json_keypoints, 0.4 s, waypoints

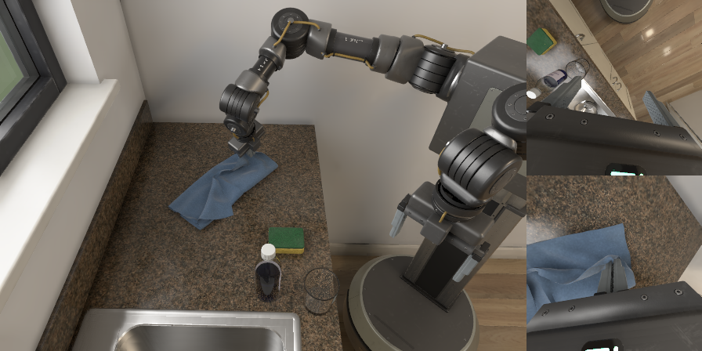R 387 -613 52, -33 -19 -93, -94 -2 34, 2. L 527 -4 308, 0 0 -100, 0 100 0, 110. Camera 974 50 850, -49 -50 -72, -72 69 1
{"right": {"points": [426.7, -590.3, 163.0, 397.7, -612.3, 48.2, 377.1, -612.7, 55.5]}, "left": {"points": [526.8, -3.7, 428.3, 526.9, 61.3, 308.3, 526.9, -68.7, 308.3]}}

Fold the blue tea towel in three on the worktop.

{"right": {"points": [418.5, -617.2, 133.9, 389.7, -649.9, 20.2, 351.5, -648.8, 37.2]}, "left": {"points": [527.7, -3.3, 427.8, 527.7, 61.7, 307.8, 527.7, -68.3, 307.8]}}
